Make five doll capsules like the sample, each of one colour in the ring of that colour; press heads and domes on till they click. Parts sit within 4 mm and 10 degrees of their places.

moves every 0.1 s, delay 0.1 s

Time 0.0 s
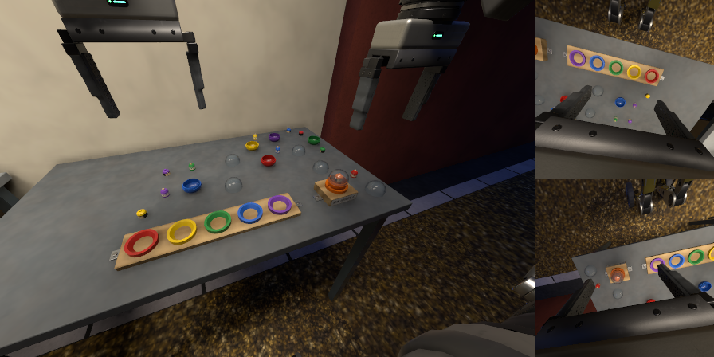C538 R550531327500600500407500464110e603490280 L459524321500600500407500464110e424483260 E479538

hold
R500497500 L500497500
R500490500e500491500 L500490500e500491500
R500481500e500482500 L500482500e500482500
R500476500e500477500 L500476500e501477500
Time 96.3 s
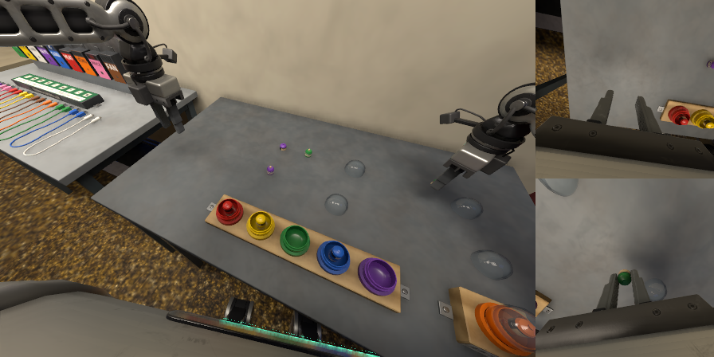C551 R606594322500600500582500557022e623548250 L438574352500600500589500454040e395510294 E510551

R452499529
R452500528
R452500528
R452499528
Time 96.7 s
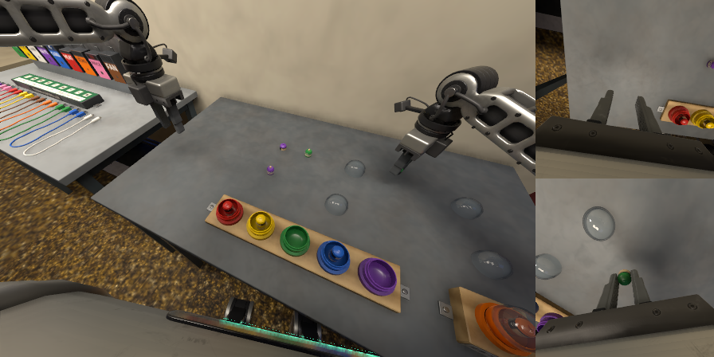C551 R586594334500600499582500557022e613551266 L438574352500600500589500454040e395510294 E510551

R452499528
R453499528
R452500528
R452500529
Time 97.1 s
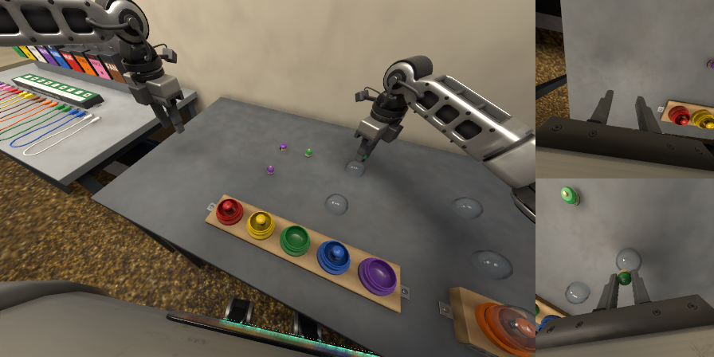C551 R566594346500600499582500557022e599552281 L438574352500600500589500454040e395510294 E510551

R452500529
R452501528
R454503527
R463506522
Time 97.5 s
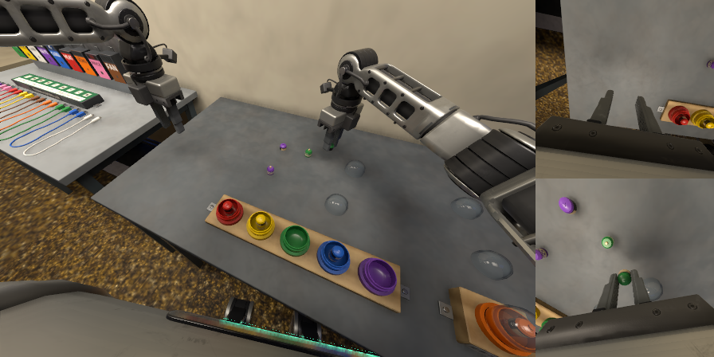C551 R545594358500600499582501557022e579548293 L438574352500600500589500454040e395510294 E510551

R474508515
R487505508
hold
hold
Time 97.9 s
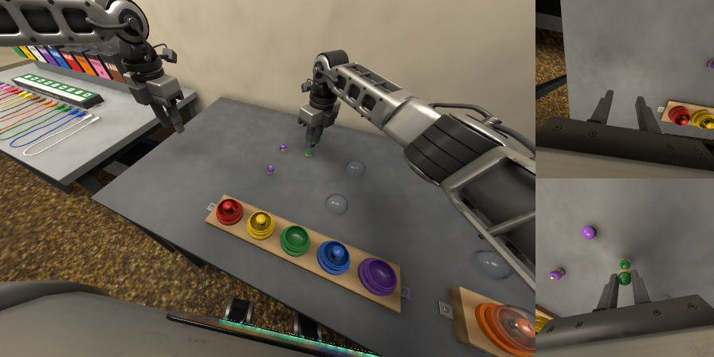C551 R536596363500600500582500557022e564545297 L438574352500600500589500454040e395510294 E510551

hold
R499509502
R499517504
R499516503
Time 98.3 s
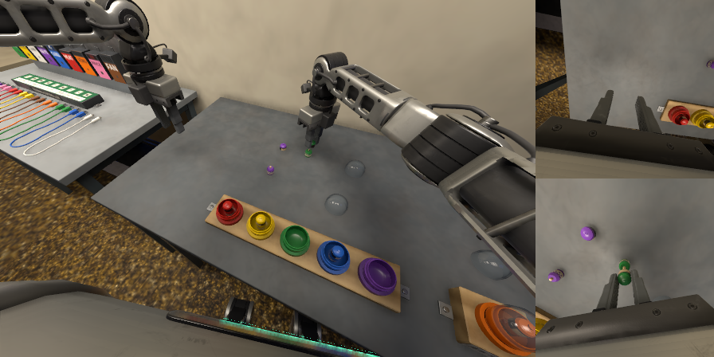C551 R535599364500600500582500558022e563545297 L438574352500600500589500454040e395510294 E510551

R500511501
R500509500
R500509500
R500507500
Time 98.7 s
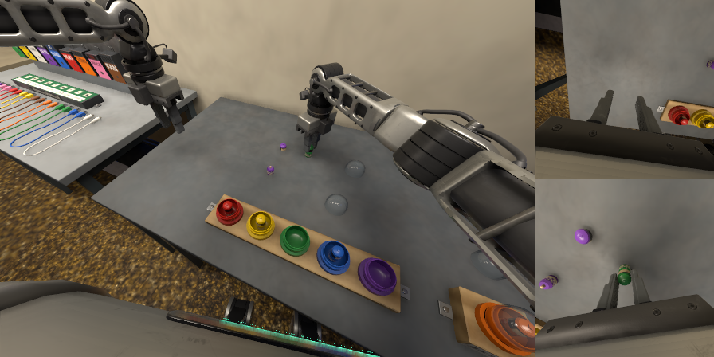C551 R535603365500600500582500558022e561547297 L438574352500600500589500454040e395510295 E510551

hold
hold
R499489495
R497473489
R494466476
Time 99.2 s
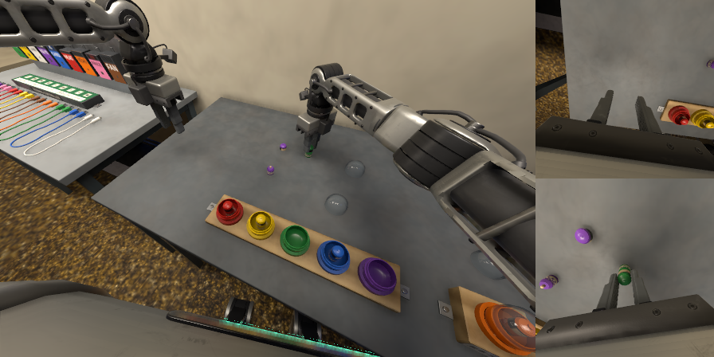C551 R535600363500600500582500558022e565546297 L438574352500600500589500454040e395510294 E510551

R491472463
R489481454
R488487449e532502490
R486491445e531492491
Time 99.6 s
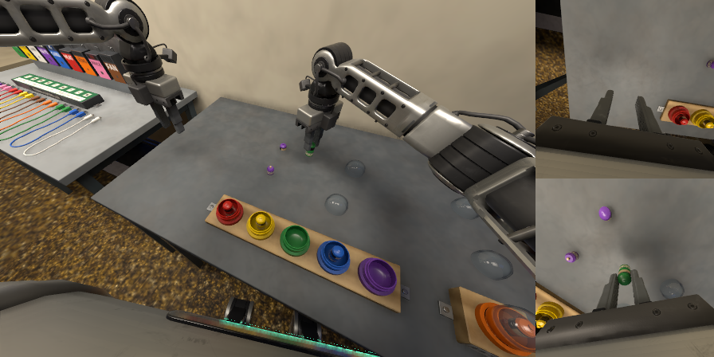C551 R531589348500600501582500558022e579548293 L438574352500600500589500454040e395510294 E510551

R486493444e527487492
R486494444e522485493
R486495444e515488495
R486495444e510495496
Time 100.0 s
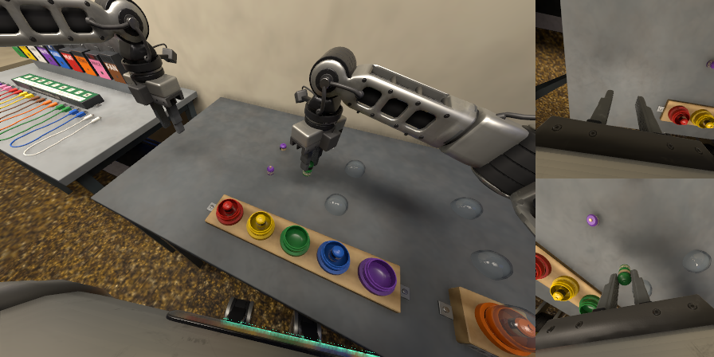C551 R526587327500600501582499558022e587544291 L438574352500600500589500454040e395510294 E510551

R485496444e507493498
R485499444e501489501
R485503445
R488507454
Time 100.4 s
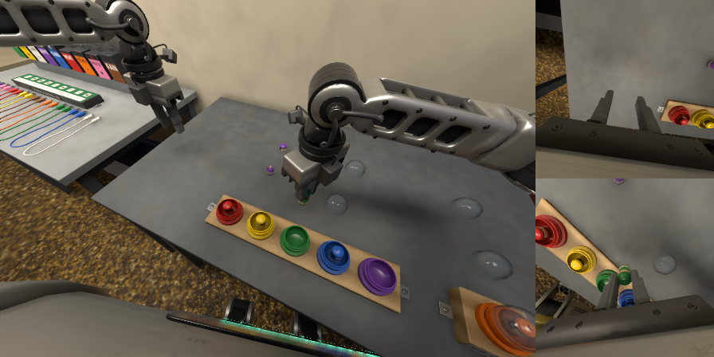C551 R520585304500600500582500558022e590540290 L438574352500600500589500454040e395510294 E510551

R491511467
R495510482
hold
R499501499
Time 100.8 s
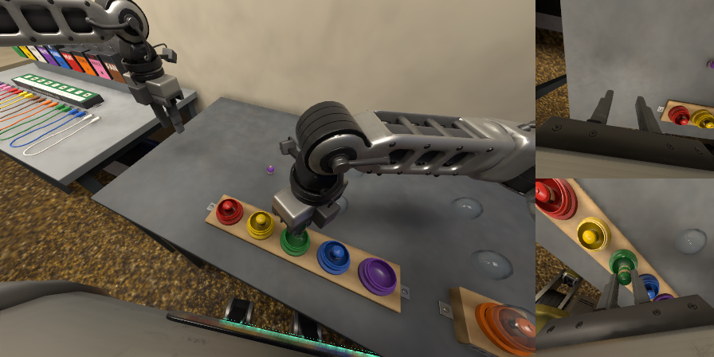C551 R516589289500600500582500557022e588543291 L438574352500600500589500454040e395510294 E510551

hold
hold
R500513500
R500524499
R500523499
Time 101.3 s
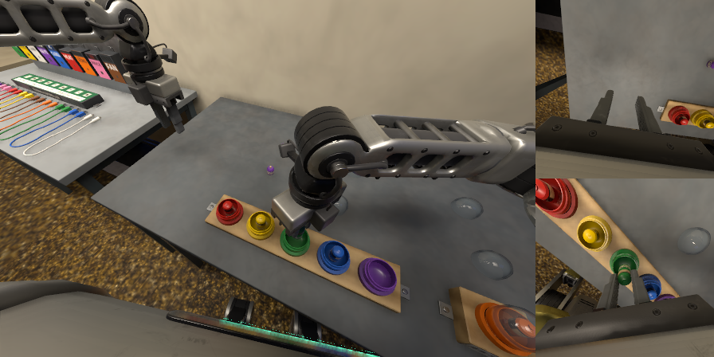C551 R516591289500600500582500558022e588544290 L438574352500600500589500454040e395510294 E510551

R500514500
R500508501
R500505500
hold
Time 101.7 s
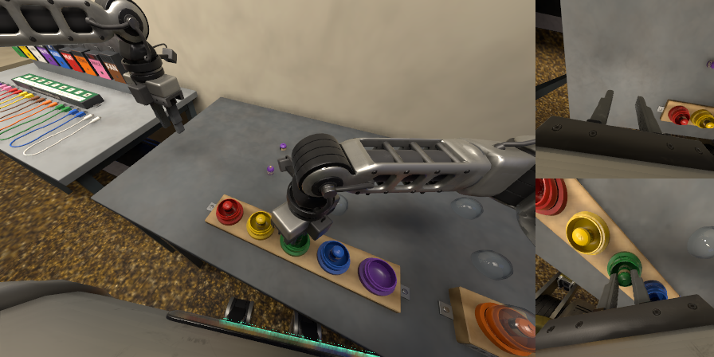C551 R516598288500600500582500558022e588548289 L438574352500600500589500454040e395510294 E510551

hold
R500500500500500500510
R500500500500500500503
R500501500500500500504
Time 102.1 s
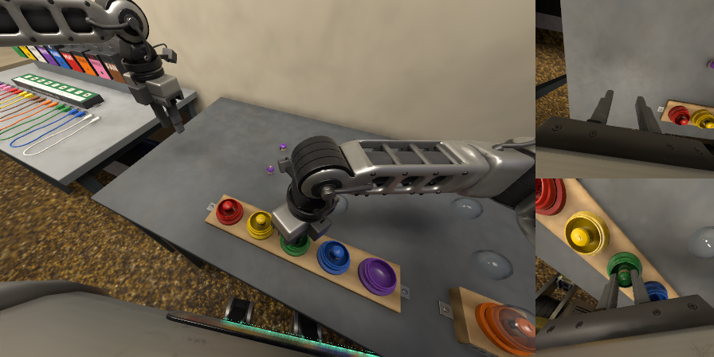C551 R516598288500600500582500557032e588548289 L438574352500600500589500454040e395510294 E510551

hold
hold
hold
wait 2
R505484501
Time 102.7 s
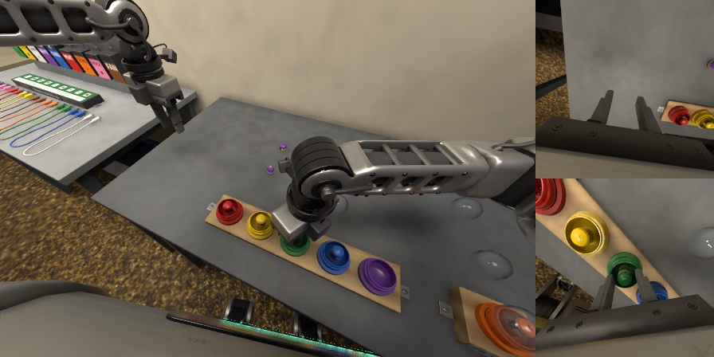C551 R516599288500600500582500557036e588548289 L438574352500600500589500454040e395510294 E510551

R512469503
R527470506
R541481508500500500538
R550492509
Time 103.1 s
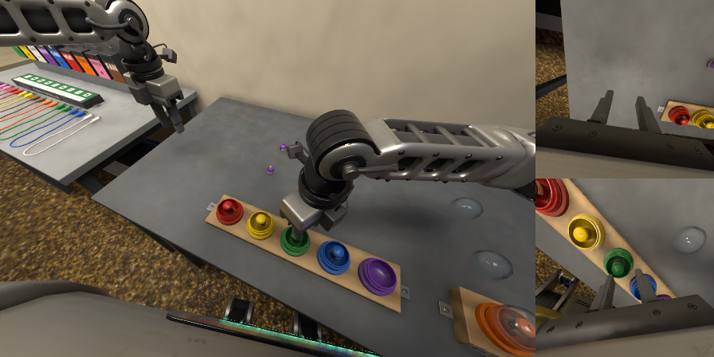C551 R521590290500600500582500557036e593543288 L438574352500600500589500454040e395510294 E510551

R552499510
R552504510
R552506510
R551507511
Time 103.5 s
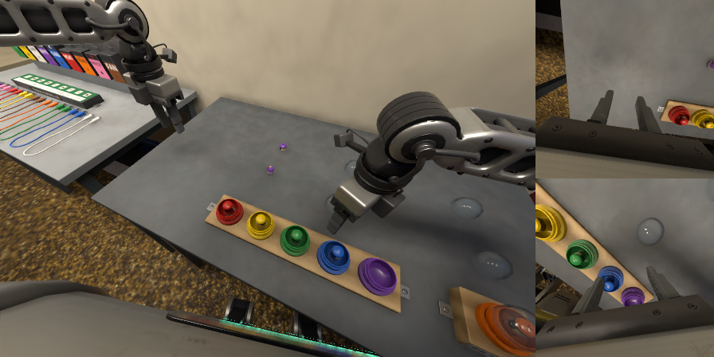C551 R543588294500600500582500558074e612541272 L438574352500600500589500454040e395510294 E510551

R551506511
R552506511
R552506510
R552507510
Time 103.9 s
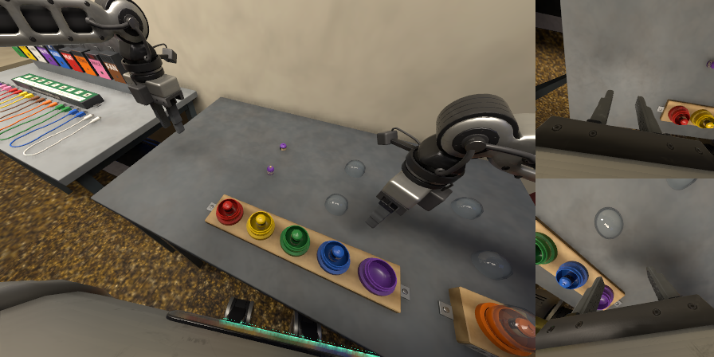C551 R565591298499600500582500557074e623540255 L438574352500600500589500454040e395510294 E510551

R551506510
R551506511
R552506511
R552506510
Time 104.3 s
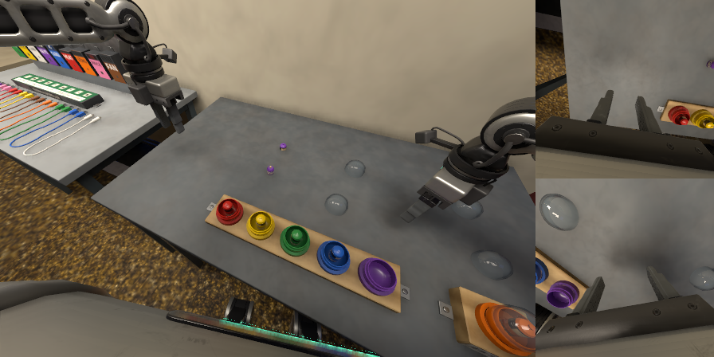C551 R590594303499600500582501557074e628538241 L438574352500600500589500454040e395510294 E510551

R551506510e503495488
R551506510
R552506511
R552506511
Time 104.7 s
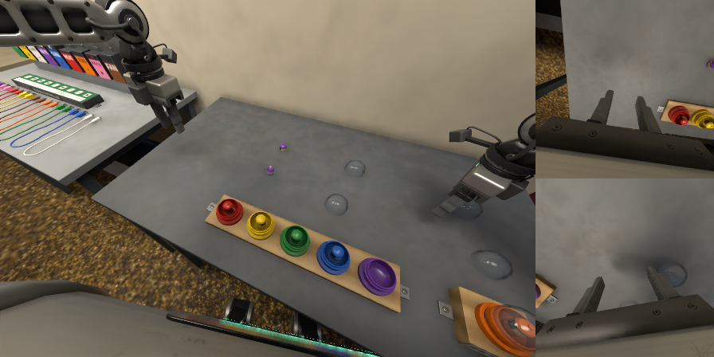C551 R609596307499600500582501557074e628537238 L438574352500600500589500454040e395510294 E510551

R550506510
R540505508
R529503506
R515501504
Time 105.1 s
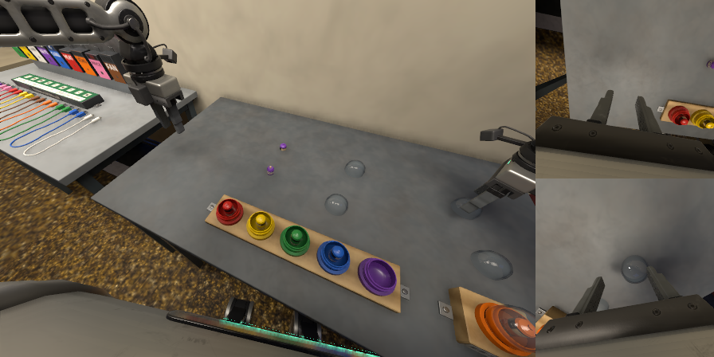C551 R631599311499600500582501557074e628538240 L438574352500600500589500454040e395510294 E510551

hold
hold
hold
R500518499
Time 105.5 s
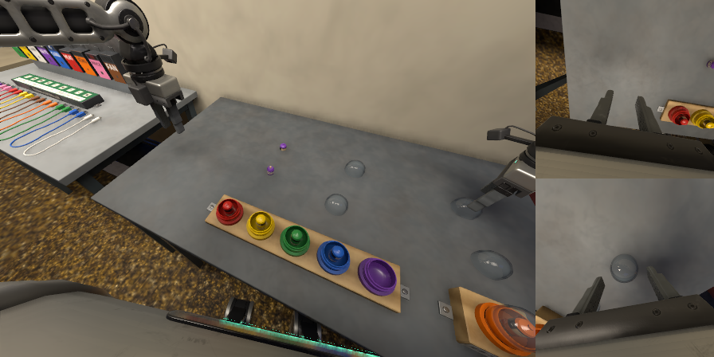C551 R633599312500600500582500558074e628538240 L438574352500600500589500454040e395510294 E510551

R500534498
R500530498
R500515499
hold
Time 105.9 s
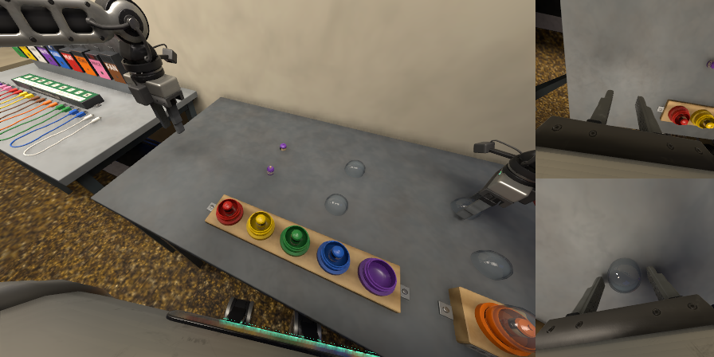C551 R633609311500600500582500557074e627541240 L438574352500600500589500454040e395510294 E510551

R500501500
hold
R500500500500500500476
hold
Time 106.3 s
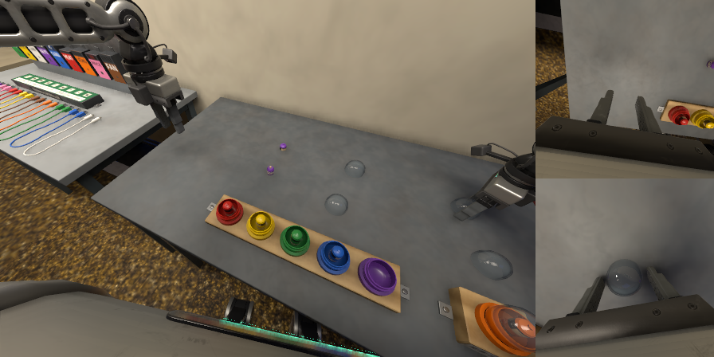C551 R633610311500600500582500557074e627541241 L438574352500600500589500454040e395510294 E510551

hold
hold
hold
hold
R496483499500500500495
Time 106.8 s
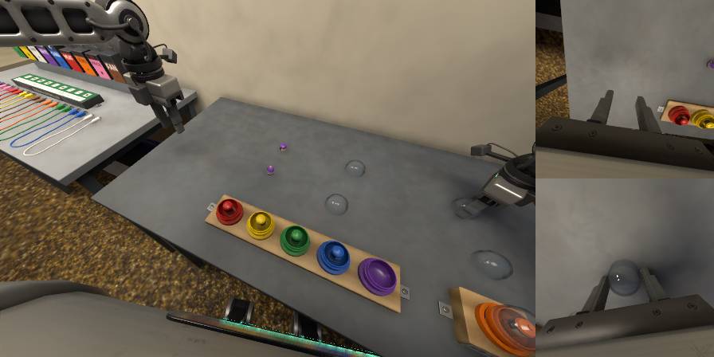C551 R633610311500600500582500557054e627541241 L438574352500600500589500454040e395510294 E510551

R490467498
R476464495
R462472491
R453481490
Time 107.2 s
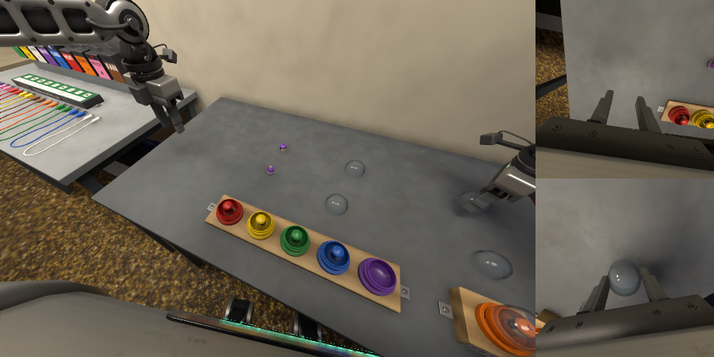C551 R628599310500600500582500557054e628538238 L438574352500600500589500454040e395510294 E510551

R450488488
R448493488e500496502
R448495488
R448495489
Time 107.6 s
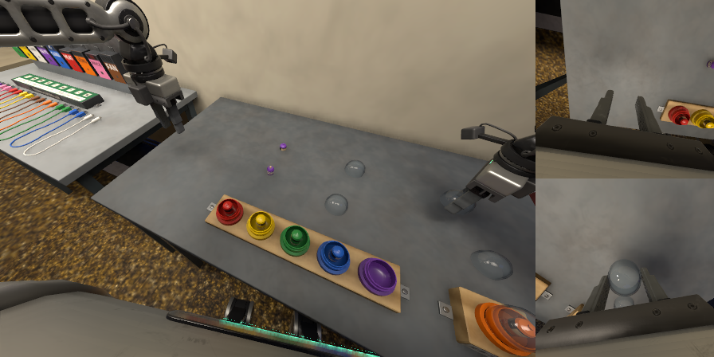C551 R608593305501600500582500557053e629537236 L438574352500600500589500454040e395510294 E510551

R448496488
R448496488
R448495488
R448495488
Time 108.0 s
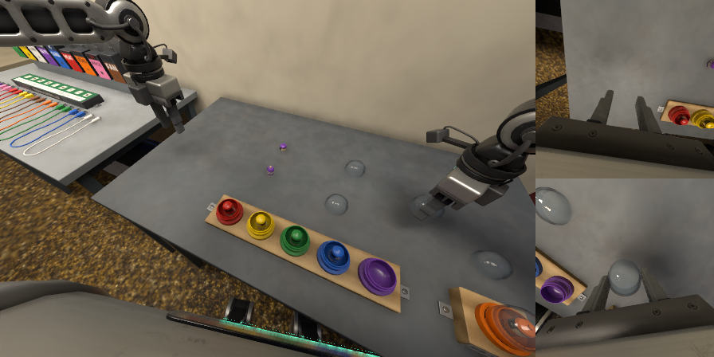C551 R583591300500600500582500557053e627538244 L438574352500600500589500454040e395510294 E510551

R448495489
R448495489e487502535
R448495488e482501539
R448495488e478502541
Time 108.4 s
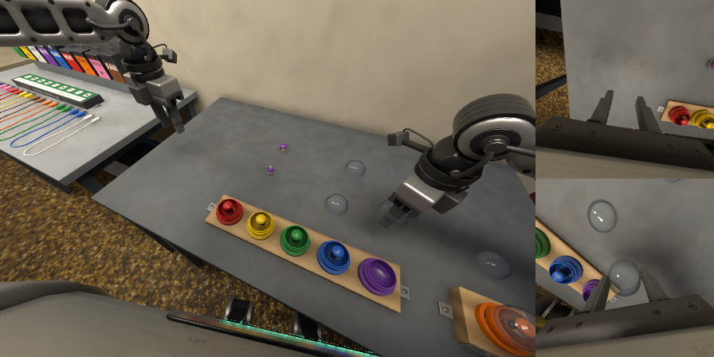C551 R563589295500600500582500558053e623539255 L438574352500600500589500454040e395510294 E510551

R448495488
R448496488
R448498489
R449501489
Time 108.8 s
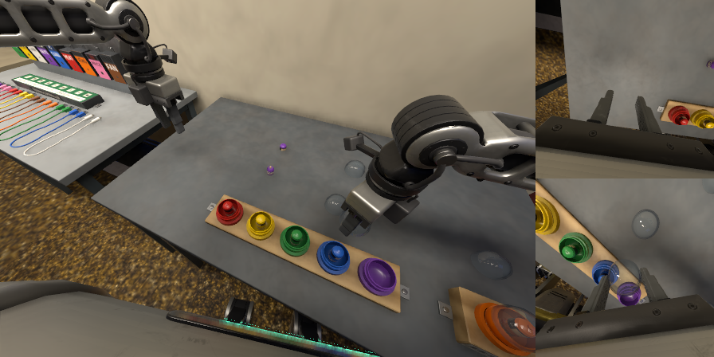C551 R541587290500600500582500558053e611540273 L438574352500600500589500454040e395510294 E510551

R451505489
R461510491
R473512494
R487508497
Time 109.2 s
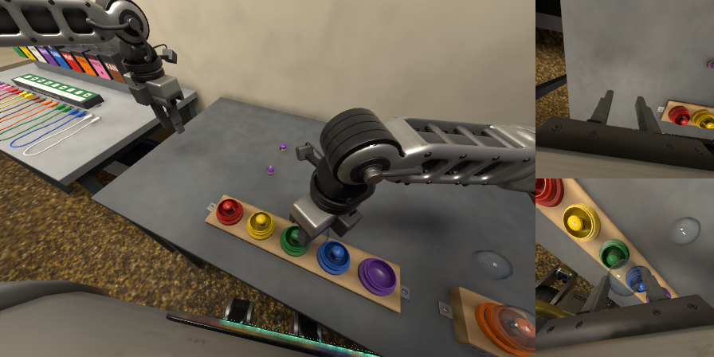C551 R522589286501600500582500558053e593543288 L438574352500600500589500454040e395510294 E510551

R496503499
hold
hold
R497504505
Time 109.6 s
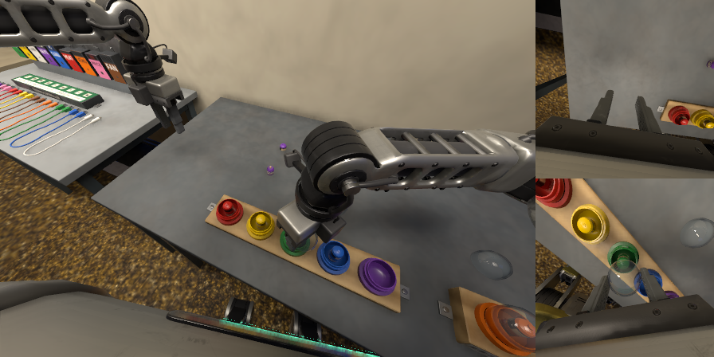C551 R518591285500600500582500557053e590545289 L438574352500600500589500454040e395510294 E510551

R495509510
R495513509
R497515505
R499514502
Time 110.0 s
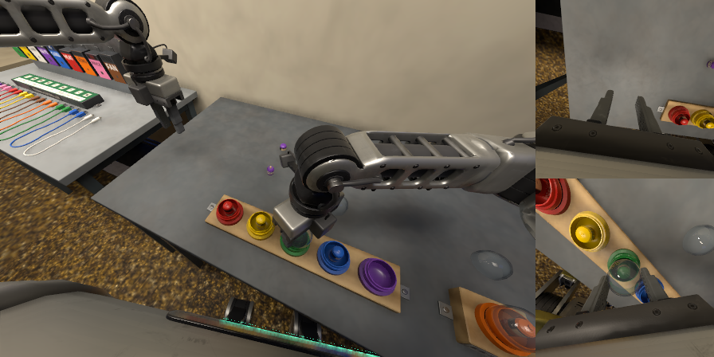C551 R516595288500600500582500557055e588546289 L438574352500600500589500454040e395510294 E510551

R500511500
R500508500
R500505500
hold
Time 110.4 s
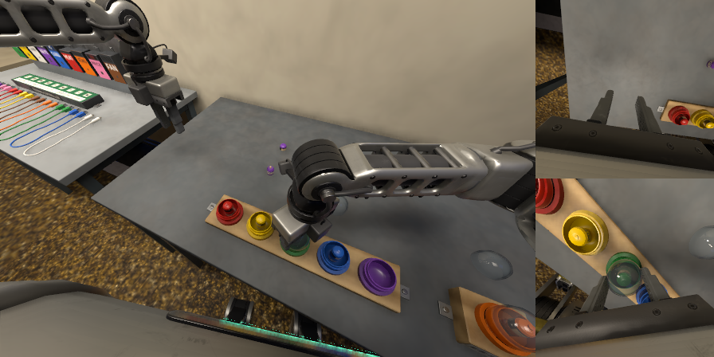C551 R516600288500600500582500558057e588549289 L438574352500600500589500454040e395510294 E510551

hold
R500504500
R500507500
R500509500
R500510500
hold
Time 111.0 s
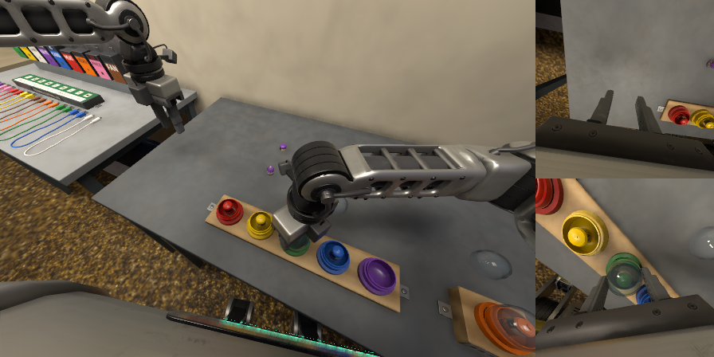C551 R516600289500600500582500558058e588549289 L438574352500600500589500454040e395510295 E510551

hold
R501504500
R500501500499500500512
R500500500
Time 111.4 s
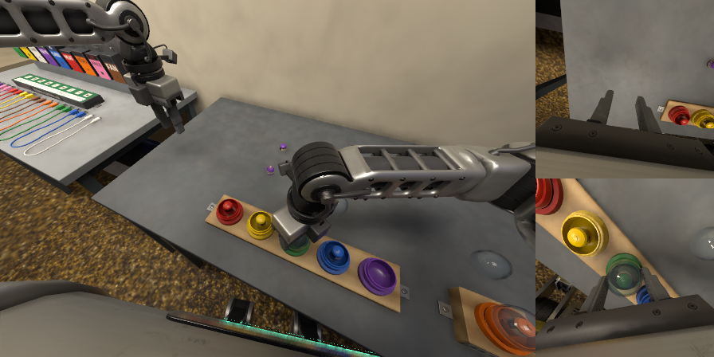C551 R516600288500600500582500558058e588549289 L438574352500600500589500454040e395510295 E510551

hold
hold
hold
hold
R502485502
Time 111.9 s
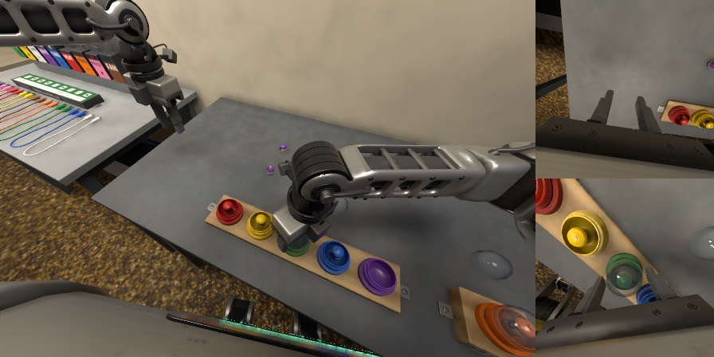C551 R516601288500600500582500558070e588550289 L438574352500600500589500454040e395510294 E510551

R506470505
R516467513
R525473521500500500504
R532482527
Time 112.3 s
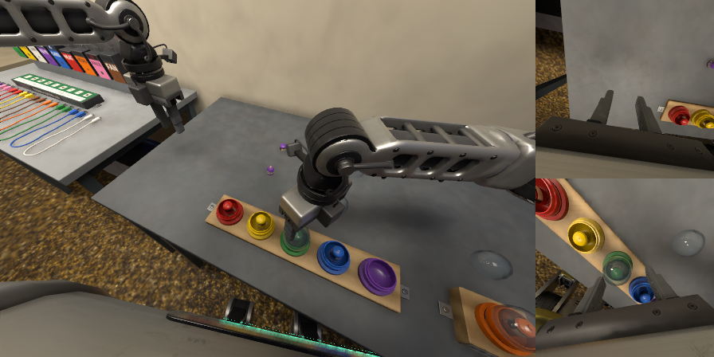C551 R521590292500600500582500558070e591544289 L438574352500600500589500454040e395510294 E510551

R536492529
R537501530
R535509530
R532519528
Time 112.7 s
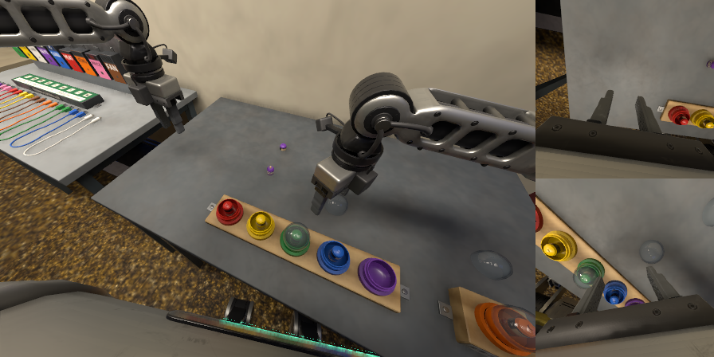C551 R537588306499600500582501558074e604541280 L438574352500600500589500454040e395510294 E510551

R529526524
R521526517
R512521510
R505512505
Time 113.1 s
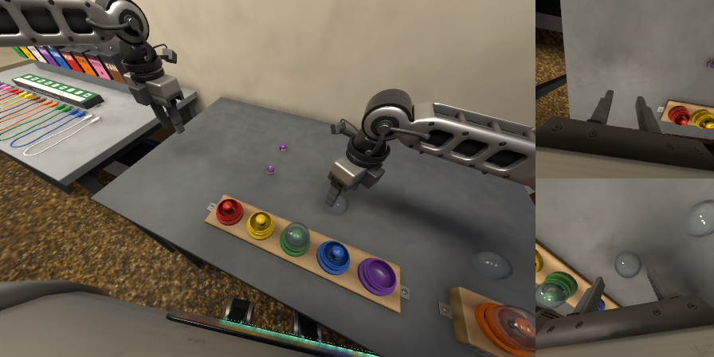C551 R546597313499600500582501558074e607544276 L438574352500600500589500454040e395510294 E510551

R502505501
hold
hold
R500517500
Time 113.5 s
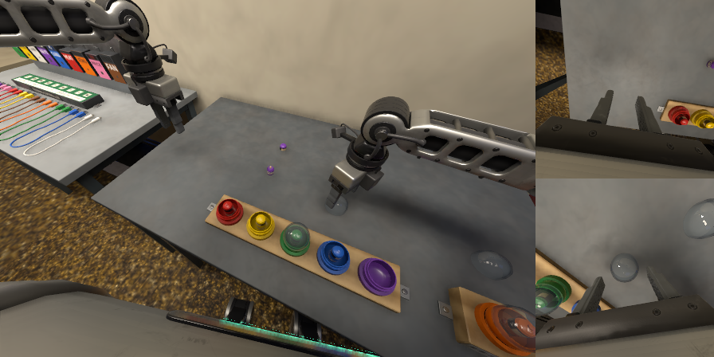C551 R547599314500600500582500558074e608545275 L438574352500600500589500454040e395510294 E510551

R500532499e498510499
R500529499
R500514500
R500505500
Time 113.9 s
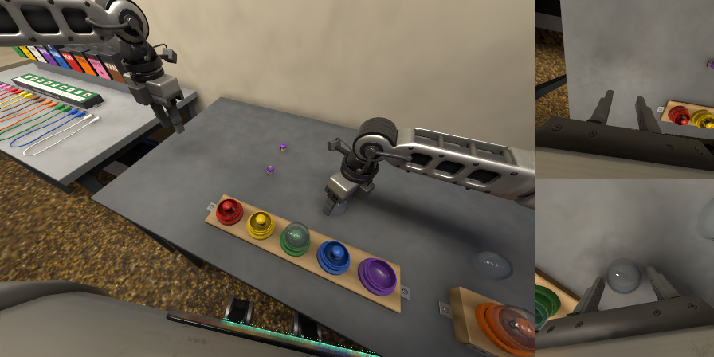C551 R547609314500600500582500558074e608548275 L438574352500600500589500454040e395510294 E510551

hold
R500500500
R500500500500500500476
hold
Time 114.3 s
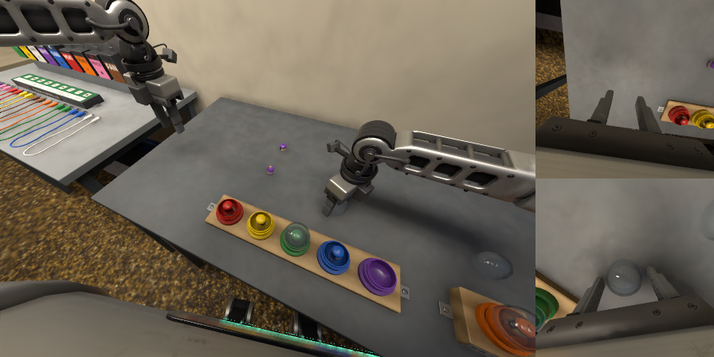C551 R547610314500600500582500558069e607549275 L438574352500600500589500454040e395510294 E510551

hold
hold
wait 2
R497484499500500500496
R493468497
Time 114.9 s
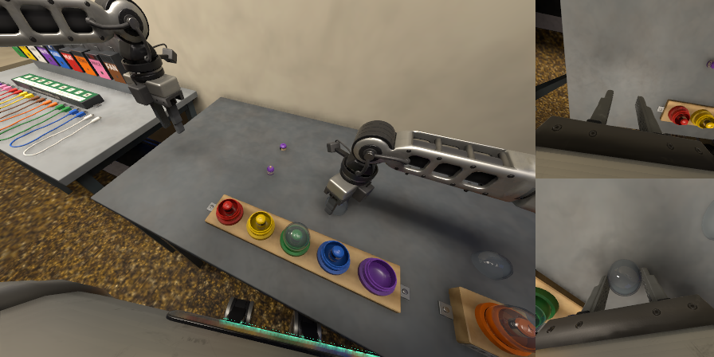C551 R547610314500600500582500558053e607549275 L438574352500600500589500454040e395510294 E510551

R482463493
R471467489
R463472485
R459478483
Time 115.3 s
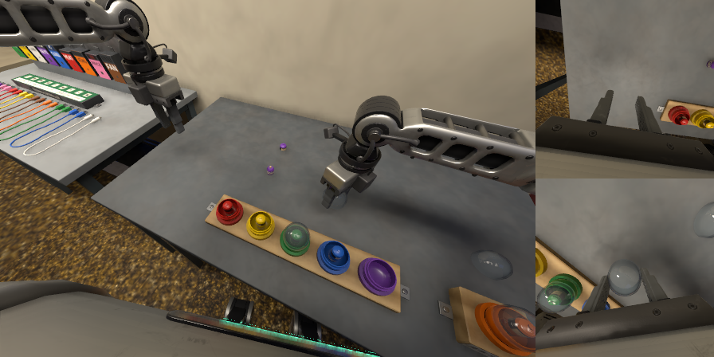C551 R538594310500600500582500558053e602543281 L438574352500600500589500454040e395510294 E510551

R458483483
R457485483
R456488483
R455492482
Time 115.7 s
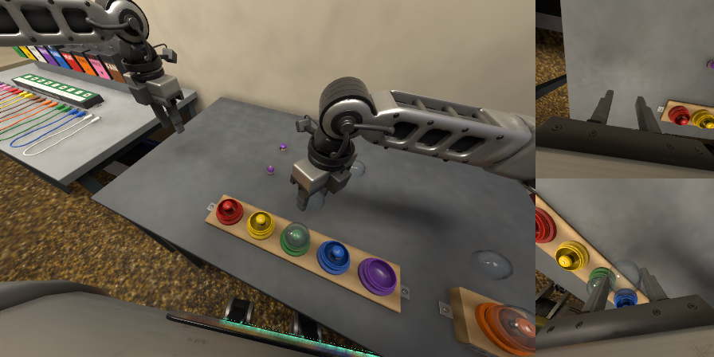C551 R522588304500600500582500558053e592541288 L438574352500600500589500454040e395510294 E510551

R455499482
R457506483
R468512487
R480515492
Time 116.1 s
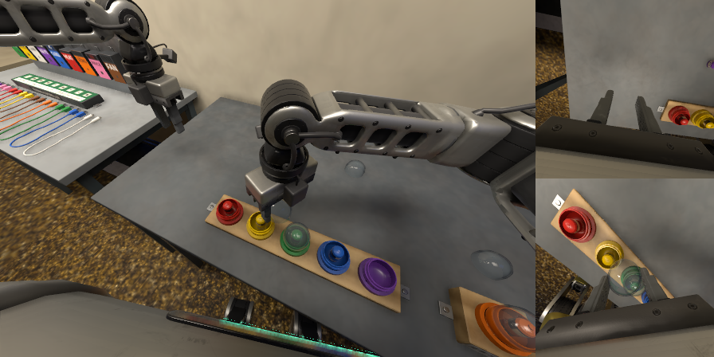C551 R502587296500600500582500558053e572542296 L438574352500600500589500454040e395510294 E510551

R491511496
hold
hold
hold
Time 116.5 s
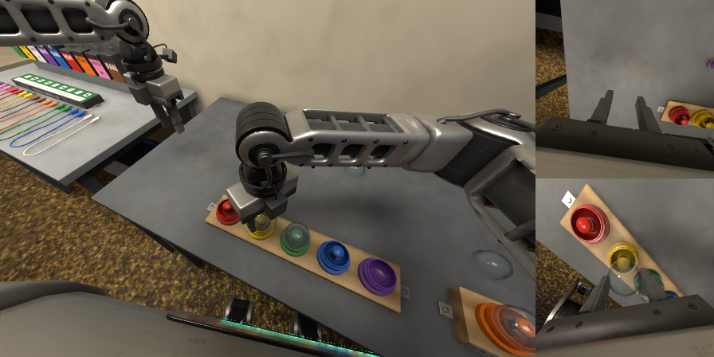C551 R498591294500600500582500558053e570544296 L438574352500600500589500454040e395510294 E510551

R496504506
R493509511
R494513509
R497515505
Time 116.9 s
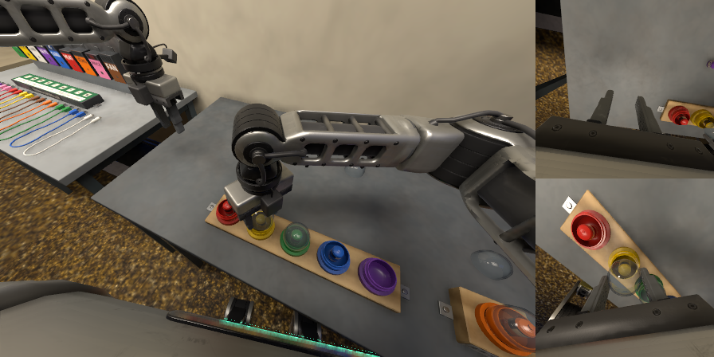C551 R496593297500600500582500558054e569544297 L438574352500600500589500454040e395510294 E510551

R500514501
R500511500
R500508500
R500505501
